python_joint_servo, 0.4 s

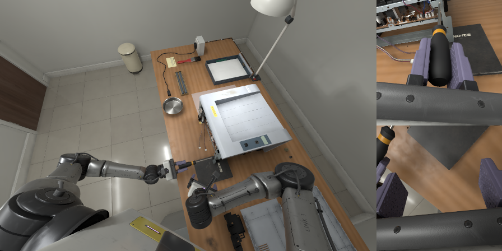R joints 60 14 -119 139 24 -110 130, 233 -42 195, 47 -1 -88, -2 -100 0, 94. L joints 4 46 -74 111 -117 -30 -61, 277 75 128, 63 -78 0, -74 -59 -33, 24. Torso joints 461. Base. Head 24 66. Camera 214 24 827, 37 17 -91, 41 -91 0
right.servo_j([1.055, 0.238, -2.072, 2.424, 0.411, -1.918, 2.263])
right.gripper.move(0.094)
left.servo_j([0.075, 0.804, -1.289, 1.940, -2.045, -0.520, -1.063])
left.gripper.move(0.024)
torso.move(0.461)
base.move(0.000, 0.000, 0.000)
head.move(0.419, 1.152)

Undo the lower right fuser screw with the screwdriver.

left.servo_j([-0.067, 0.769, -1.090, 1.949, -2.248, -0.405, -1.842])
left.gripper.move(0.000)
head.move(0.418, 1.151)
